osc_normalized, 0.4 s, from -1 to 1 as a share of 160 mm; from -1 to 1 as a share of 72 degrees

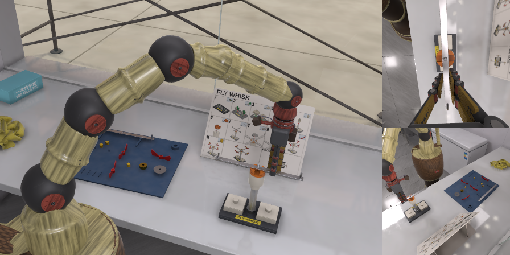R 547 -479 234, 0 0 -100, 100 4 0, 15. Base. Camera -560 -587 1094, 78 29 -55, 37 -93 4

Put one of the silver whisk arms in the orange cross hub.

[0.019, 0.001, 0.001, 0.000, 0.000, 0.000, 0.90, 0.000, 0.000, 0.000]
